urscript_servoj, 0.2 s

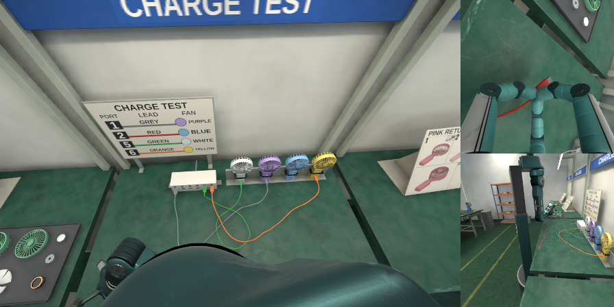R joints -35 -5 126 34 -104 62, 337 254 66, 50 35 -80, 83 -47 31, 1, tips 0 -9 137, 5 3 135, -9 5 137. Torso joints 676. Base. Head -28 52. Camera 97 -36 764, 55 -29 -78, -47 -88 0
servoj([-0.6143, -0.0926, 2.2059, 0.6006, -1.8197, 1.0757])
rq_move(254)
set_thumb([0.000, -0.009, 0.137])
set_index([0.005, 0.003, 0.135])
set_middle([-0.009, 0.005, 0.137])
set_torso([0.676])
set_base([0.000, 0.000, 0.0000])
set_head([-0.4939, 0.9020])

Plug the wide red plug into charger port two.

servoj([-0.5051, -0.1400, 2.2441, 0.5672, -1.7743, 1.0875])
rq_move(255)
set_thumb([0.000, 0.003, 0.128])
set_index([-0.008, -0.004, 0.124])
set_middle([0.006, -0.003, 0.124])
set_base([0.000, 0.000, 0.0005])
set_head([-0.4921, 0.9020])
